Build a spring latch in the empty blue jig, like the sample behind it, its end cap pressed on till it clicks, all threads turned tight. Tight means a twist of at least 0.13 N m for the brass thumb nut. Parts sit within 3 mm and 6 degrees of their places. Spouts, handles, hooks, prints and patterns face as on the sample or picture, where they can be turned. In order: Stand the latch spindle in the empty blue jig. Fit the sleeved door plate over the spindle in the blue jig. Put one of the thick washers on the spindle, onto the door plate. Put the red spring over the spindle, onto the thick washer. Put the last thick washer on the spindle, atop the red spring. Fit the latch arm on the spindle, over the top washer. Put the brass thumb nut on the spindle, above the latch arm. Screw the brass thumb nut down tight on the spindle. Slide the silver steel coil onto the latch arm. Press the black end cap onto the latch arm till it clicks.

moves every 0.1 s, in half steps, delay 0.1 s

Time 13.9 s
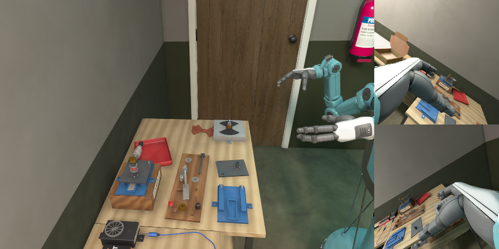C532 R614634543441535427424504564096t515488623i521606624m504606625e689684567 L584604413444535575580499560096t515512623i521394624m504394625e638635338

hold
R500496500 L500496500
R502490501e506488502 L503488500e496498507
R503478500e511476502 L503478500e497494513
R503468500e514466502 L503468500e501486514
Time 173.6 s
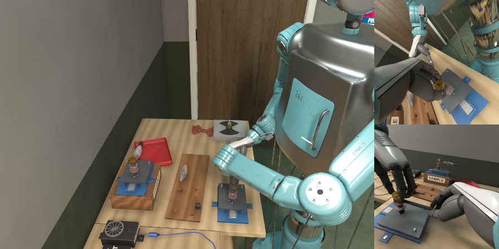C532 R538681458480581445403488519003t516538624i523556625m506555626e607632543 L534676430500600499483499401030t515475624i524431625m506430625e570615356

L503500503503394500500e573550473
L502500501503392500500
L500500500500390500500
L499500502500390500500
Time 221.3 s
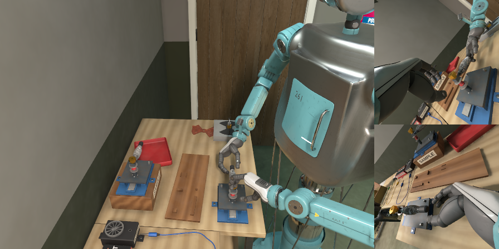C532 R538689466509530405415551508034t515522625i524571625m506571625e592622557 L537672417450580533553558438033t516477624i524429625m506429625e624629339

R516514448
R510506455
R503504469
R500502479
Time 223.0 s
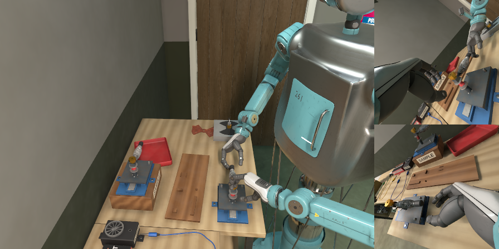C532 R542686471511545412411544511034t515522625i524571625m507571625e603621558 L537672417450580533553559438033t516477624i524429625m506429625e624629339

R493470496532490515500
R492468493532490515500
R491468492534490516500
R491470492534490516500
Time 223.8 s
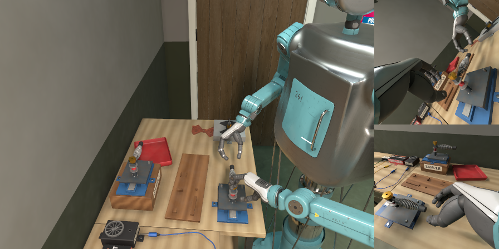C532 R539675471507583444403517514034t515522625i524571625m507571625e609629548 L537672417450580533553558438033t516477624i524429625m506429625e624629339

R494472492534490513500
R495474493529492512500
R495478493525492511500
R498486496516494506500
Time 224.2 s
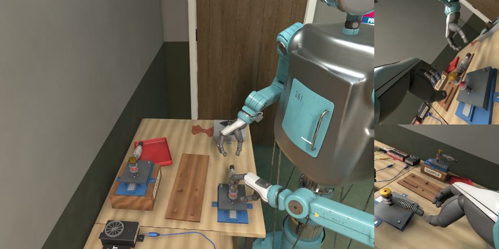C532 R537669470501593464401505510034t515522625i524571625m507571625e605633542 L537672417450580533553558438033t516477624i524429625m506429625e624629339

hold
hold
hold
R500500482501500498500t500498500i500502500m500502500
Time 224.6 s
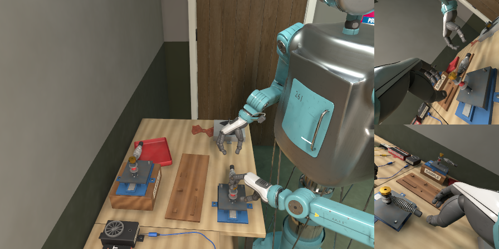C532 R537668470501595469400503508034t515522625i524571625m507571625e604634542 L537672417450580533553558438033t516477624i524429625m506429625e624629339

R499502462503500497500e480524462
R498502435505498494500
R496502419507498492500
R497508415507498492500
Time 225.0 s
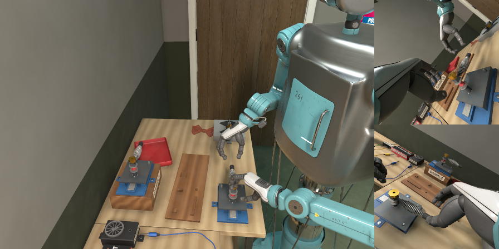C532 R537669460504596471401506508037t515521625i524573625m507573625e601639534 L537672417450580533553558438033t516477624i524429625m506429625e624629339

R499516425505498494500
R499526452504498495500
R499534480
R500536497
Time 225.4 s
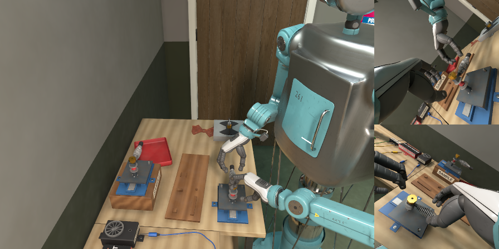C532 R536674447508597475401510507038t515520625i524573625m507573625e596644517 L537672417450580533553558438033t516477624i524429625m506429625e624629339

R502536501
R502532501
R500526500
R500516500
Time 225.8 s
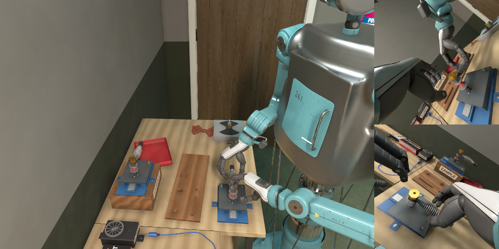C532 R537680447508597475401510507038t515520625i524573625m507573625e598644518 L537672417450580533553558438033t516477624i524429625m506429625e624629339

hold
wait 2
Rt500506500i500495500m500495500
hold
Rt500506500i500495500m500495500
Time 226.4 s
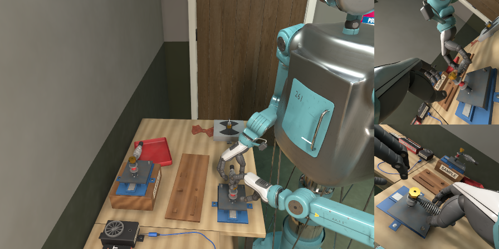C532 R537681447508596475401510507033t515523625i524571625m507571625e598644518 L537672417450580533553558438033t516477624i524429625m506429625e624629339

Rt500505500i500495500m500495500
Rt500505500i500495500m500495500
Rt500502500i500499500m500495500
R500500500t500503499i500499499m499499499
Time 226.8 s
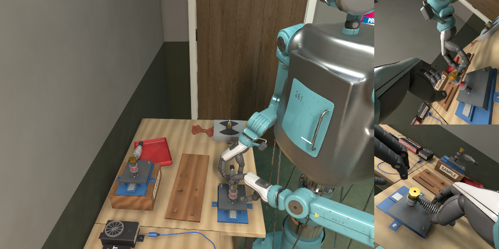C532 R537681447508596475401510507024t515527625i524567626m507566626e598644518 L537672417450580533553558438033t516477624i524429625m506429625e624629339

Rt501507498i499497499m499498499
Rt501512497i499495499m499497498
Rm500496498
R498500499i500494498m500495498
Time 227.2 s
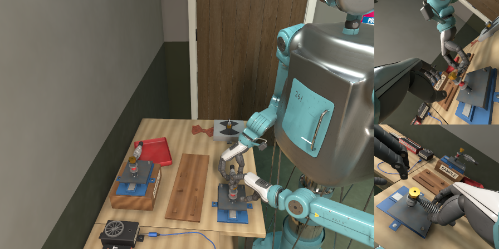C532 R537681447508596475401510507023t515529624i523567625m506566625e598644518 L537672417450580533553558438033t516477624i524429625m506429625e624629339

R498500496
hold
Ri499494499
hold
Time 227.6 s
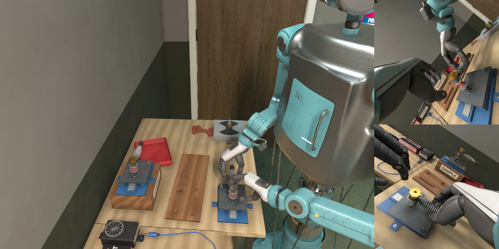C532 R536681447508596475401510507022t515529625i524566625m506566625e598644518 L537672417450580533553558438033t516477624i524429625m506429625e624629339

hold
Rt500505498i500497499m500498499
Rt500501500i500500499m500499500
Rt500499500i500501500m500501500
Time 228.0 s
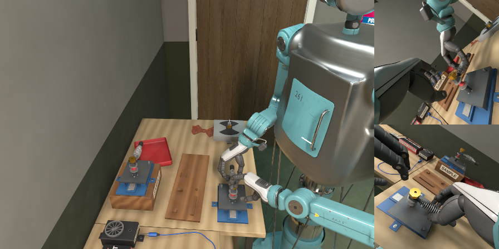C532 R536681447508596475401510507024t515528624i524566625m506566625e598644518 L537672417450580533553558438033t516477624i524429625m506429625e624629339

Rt500499500i500502500m500502500
Rt500498500i500503500m500503500
Rt500497500i500503500m500503500
Rt500494500i500506500m500505500
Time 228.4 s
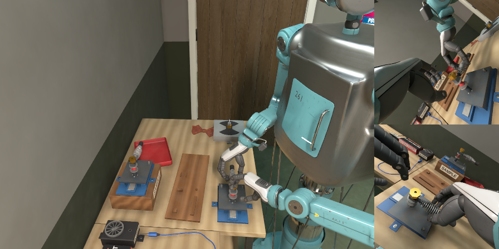C532 R536681447508596475401510507029t515525625i524569625m506569625e598644518 L537672417450580533553558438033t516477624i524429625m506429625e624629339

Ri500504500
Rm500503500
hold
R500490500m500501500e492500503
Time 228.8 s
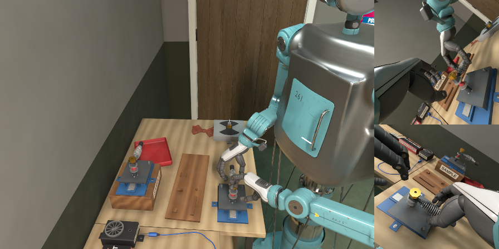C532 R536681447508596475401510507037t515521625i524573625m506573625e598644518 L537672417450580533553558438033t516477624i524429625m506429625e624629339

R500476500
R500462503
R502452504
R501452520
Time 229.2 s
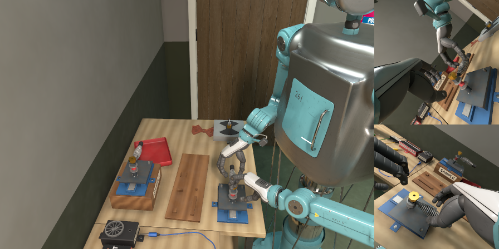C532 R536676447508597475401510507038t515520625i524573625m506573625e596644518 L537672417450580533553558438033t516477624i524429625m506429625e624629339

R503460545
R505474571
R507486583
R507494575e514470578
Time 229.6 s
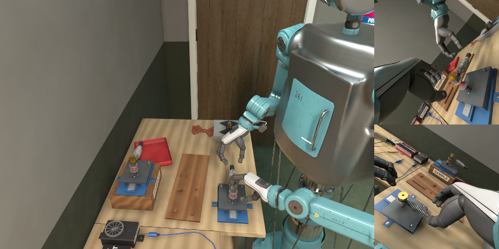C532 R537668460508596475401510507038t515520625i524573625m506573625e598641528 L537672417450580533553558438033t516477624i524429625m506429625e624629339

R504496554
R501498533
hold
R500500503
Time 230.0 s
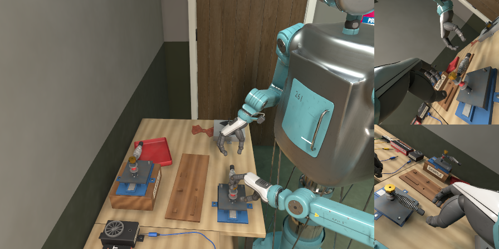C532 R538667468508596475401510507038t515520625i524573625m506573625e600637537 L537672417450580533553558438033t516477624i524429625m506429625e624629339

hold
hold
hold
hold
